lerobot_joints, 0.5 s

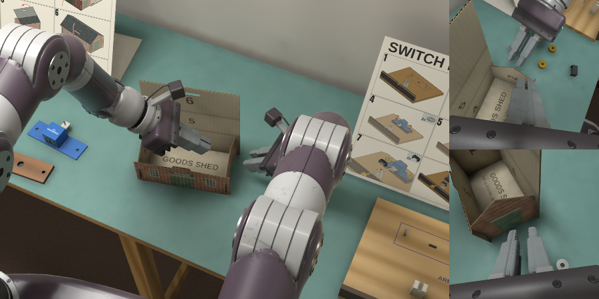R joints 4 74 15 62 70 47 41, 570 -74 916, 16 67 -72, 97 -23 0, 15. L joints -2 47 29 81 87 43 30, 523 18 1004, 21 -69 -69, -96 -28 -1, 2. Torso joints 865. Base. Camera -140 -263 2082, 52 18 -84, 30 -95 -3
{"right_j1.pos": 4.2, "right_j2.pos": 74.2, "right_j3.pos": 15.2, "right_j4.pos": 61.7, "right_j5.pos": 69.8, "right_j6.pos": 46.6, "right_j7.pos": 40.6, "right_grip.pos": 16, "left_j1.pos": -2.4, "left_j2.pos": 47.4, "left_j3.pos": 29.4, "left_j4.pos": 81.1, "left_j5.pos": 86.7, "left_j6.pos": 43.0, "left_j7.pos": 30.5, "left_grip.pos": 2, "t1.pos": 865.4, "forward.pos": 0.0, "left.pos": 0.0, "turn_left.pos": 0.0}

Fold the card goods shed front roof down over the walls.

{"right_j1.pos": 4.4, "right_j2.pos": 72.6, "right_j3.pos": 15.5, "right_j4.pos": 64.1, "right_j5.pos": 60.3, "right_j6.pos": 49.8, "right_j7.pos": 38.1, "right_grip.pos": 20, "left_j1.pos": -5.1, "left_j2.pos": 37.1, "left_j3.pos": 30.5, "left_j4.pos": 84.9, "left_j5.pos": 104.2, "left_j6.pos": 38.0, "left_j7.pos": 34.6, "left_grip.pos": 0, "t1.pos": 865.3, "forward.pos": 0.0, "left.pos": 0.0, "turn_left.pos": 0.0}
